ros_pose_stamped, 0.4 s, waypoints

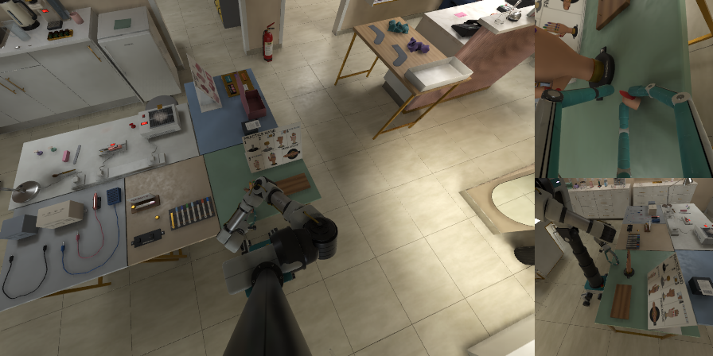R 332 -21 33, 63 -52 -58, -42 40 -82, 23, tips 0 -23 199, 14 6 201, -13 8 201. Base. Camera 30 -21 1235, 38 -13 -92, -34 -94 0
pose: {position: {x: 0.3316, y: -0.0207, z: 0.0330}, orientation: {x: -0.362, y: 0.810, z: -0.412, w: 0.206}}
gripper: {position: 0.0228}
thumb: {thumb_x: 0.0000, thumb_y: -0.0229, thumb_z: 0.1991}
index: {index_x: 0.0136, index_y: 0.0064, index_z: 0.2006}
middle: {middle_x: -0.0134, middle_y: 0.0077, middle_z: 0.2010}
base: {forward: 0.0000, left: 0.0000, turn_left: 0.000}

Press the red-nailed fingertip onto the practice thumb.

pose: {position: {x: 0.3315, y: -0.0217, z: 0.0299}, orientation: {x: -0.337, y: 0.821, z: -0.398, w: 0.232}}
gripper: {position: 0.0074}
index: {index_x: -0.0003, index_y: 0.0048, index_z: 0.1962}
middle: {middle_x: -0.0006, middle_y: 0.0058, middle_z: 0.1970}
